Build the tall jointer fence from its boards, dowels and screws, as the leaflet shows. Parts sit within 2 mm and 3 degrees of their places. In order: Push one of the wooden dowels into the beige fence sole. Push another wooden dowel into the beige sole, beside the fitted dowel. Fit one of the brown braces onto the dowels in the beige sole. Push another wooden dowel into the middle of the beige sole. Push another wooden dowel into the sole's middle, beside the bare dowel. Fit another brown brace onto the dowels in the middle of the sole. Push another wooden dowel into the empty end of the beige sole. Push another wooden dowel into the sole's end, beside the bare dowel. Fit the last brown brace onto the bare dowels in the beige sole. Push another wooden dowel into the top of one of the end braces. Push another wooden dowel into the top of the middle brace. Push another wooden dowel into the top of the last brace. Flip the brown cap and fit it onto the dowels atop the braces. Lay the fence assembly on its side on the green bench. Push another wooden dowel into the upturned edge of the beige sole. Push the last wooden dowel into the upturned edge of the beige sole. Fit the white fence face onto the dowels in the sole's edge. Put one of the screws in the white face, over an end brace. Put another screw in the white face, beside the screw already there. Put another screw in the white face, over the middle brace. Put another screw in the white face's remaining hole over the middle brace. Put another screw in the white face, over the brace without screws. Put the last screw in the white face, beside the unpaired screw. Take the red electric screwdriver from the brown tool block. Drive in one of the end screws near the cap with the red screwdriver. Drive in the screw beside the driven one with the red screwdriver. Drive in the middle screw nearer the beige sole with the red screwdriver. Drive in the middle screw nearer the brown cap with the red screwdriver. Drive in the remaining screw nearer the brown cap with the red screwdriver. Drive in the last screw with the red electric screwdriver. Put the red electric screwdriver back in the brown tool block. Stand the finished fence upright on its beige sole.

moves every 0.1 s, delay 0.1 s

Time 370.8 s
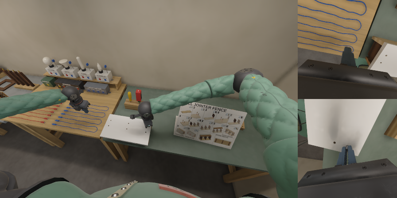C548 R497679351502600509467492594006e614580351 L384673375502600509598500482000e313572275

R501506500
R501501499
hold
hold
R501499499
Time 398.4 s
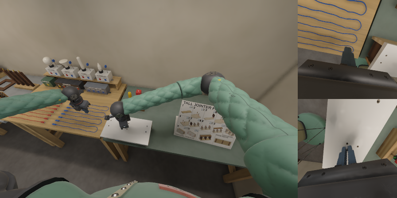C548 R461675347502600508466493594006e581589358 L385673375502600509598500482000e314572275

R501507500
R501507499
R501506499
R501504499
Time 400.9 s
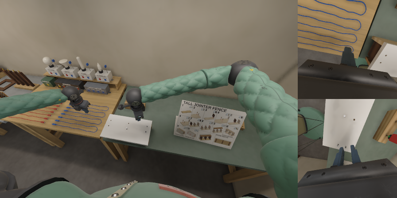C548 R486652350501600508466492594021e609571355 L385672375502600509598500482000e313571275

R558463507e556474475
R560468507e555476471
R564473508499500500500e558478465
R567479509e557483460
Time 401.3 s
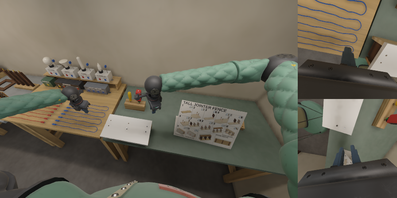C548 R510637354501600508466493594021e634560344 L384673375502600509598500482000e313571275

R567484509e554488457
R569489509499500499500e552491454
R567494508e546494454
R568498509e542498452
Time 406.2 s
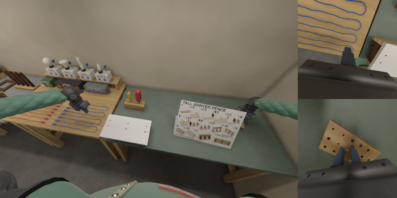C548 R692707382500600500467500594021e684576281 L383672375502600509598500482000e311571275

hold
hold
hold
hold
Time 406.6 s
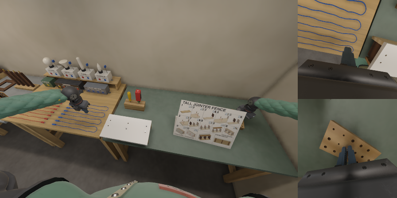C548 R692707382500600500467500594006e684576281 L383672375502600509598500482000e311571275

hold
R499490499
R499482499
R500477499
R500477499
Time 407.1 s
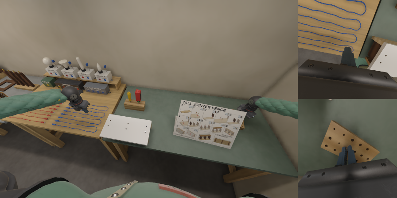C548 R692703382500600500467500594006e685573278 L383672375502600509598500482000e311571275

R498478499
R495479500e500492502
R484479502e499491505
R472480504
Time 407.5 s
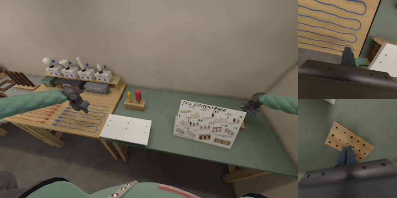C548 R691695383500600500467500594006e687570276 L383672375502600509598500482000e311572275

R457478507
R447476507501500500500
R440472509e496493513
R438472509e494493518
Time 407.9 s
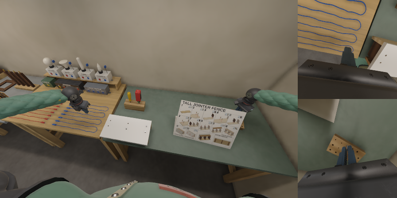C548 R675687385500600501467499594006e687567276 L383673375502600509598500482000e311572275

R437472509e493496519
R437473509e491496523
R435471510501500500500e490494525
R438472509e488495528
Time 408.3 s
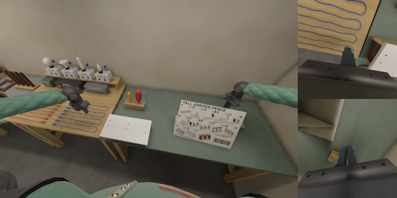C548 R646675390500600502467499594006e685563283 L383673375502600509598500482000e312572275

R436471510e486497531
R439472509e485497531
R438473509501500501500e483497533
R437473509e481495535
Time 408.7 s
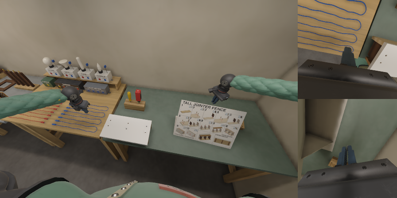C548 R620663394501600503467498594006e680560293 L383673375502600509598500482000e312571275

R437473509501500500500e478495538
R435473508e475496540
R436478504e474497539
R433481501e471499540
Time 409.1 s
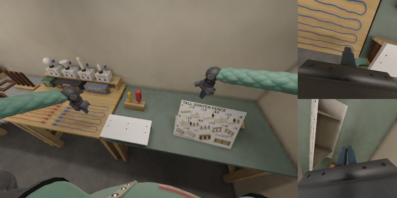C548 R597654398501600504467497594006e674559304 L383673375502600509598500482000e312572275

R434487496501500500500e470500539 Le503508506
R433490492e469500538
R435498486e467504537
R433500483e464508537
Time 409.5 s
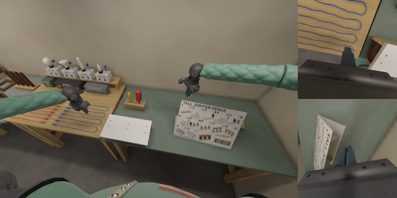C548 R569648397501600505467496594006e664557318 L383673375502600508598500482000e312572275

R437506479501500500500e463510535
R438512475e461514534
R438512475e459515533
R438512474501500501500e457514532
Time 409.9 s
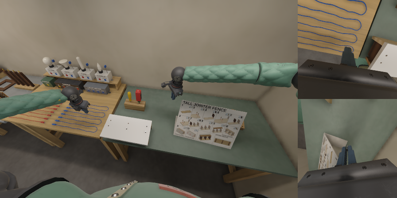C548 R538651387501600506467495594006e646561335 L384673375502600509598500482000e312571275

R439513474
R439513474501500500500
R439512474
R439512473e445518527
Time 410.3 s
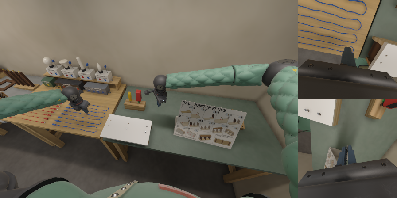C548 R511657377502600507467494594006e626568347 L384673375502600509598500482000e313572275

R439512474501499500500e443516525
R438513473e440521522
R438513474501500500500e438521519
R440512475e439521515
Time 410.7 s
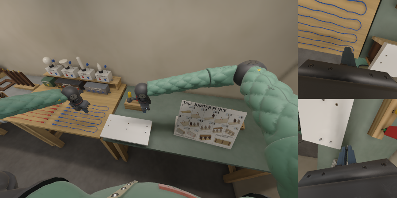C548 R486663366502600508466494594006e603575356 L384673375502600509598500482000e313572275

R446512477501500501500e444519511
R454513480
R472516487
R487517494
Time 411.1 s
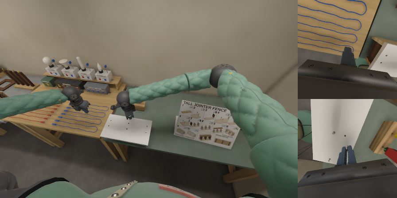C548 R466668359502600508467493594006e588580359 L385673375502600509598500482000e314572275

R498511499
R501503499
hold
hold
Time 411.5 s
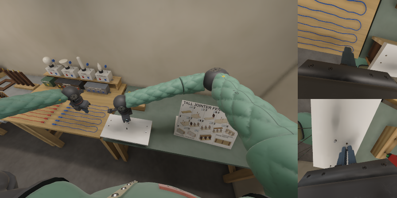C548 R463673357501600509467492594006e584584359 L385673375502600509598500482000e314572275

hold
hold
hold
R502499498
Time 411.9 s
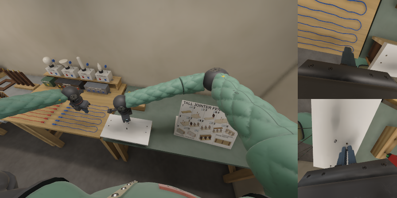C548 R463673357501600509466492594006e584584359 L385673375502600509598500482000e314572275

hold
hold
hold
hold
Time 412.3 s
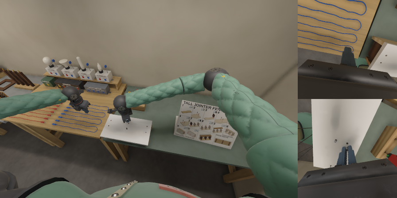C548 R463673357501600509466492594006e584584359 L385673375502600509598500482000e313572275

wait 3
R501503499
R501507500501500499500
R501508500
R501507500
